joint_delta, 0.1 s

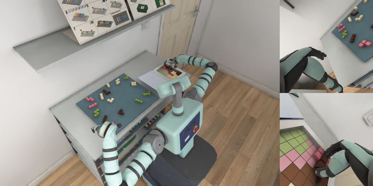R joints 69 112 -70 95 116 -30 4, 551 -538 41, 18 -4 -98, 98 6 18, 42, tips 13 10 105, 17 65 105, 3 64 105. L joints -28 84 89 128 138 -117 74, 338 418 197, 0 0 -100, -100 -10 0, 81, tips 13 10 103, 18 -89 104, 3 -90 105. Torso joints 134. Base. Camera -158 653 1134, 45 -50 -74, -73 -69 3

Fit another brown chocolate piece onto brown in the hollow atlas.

R500500500500500500500504t500499500i500502500m500502500 B500500500
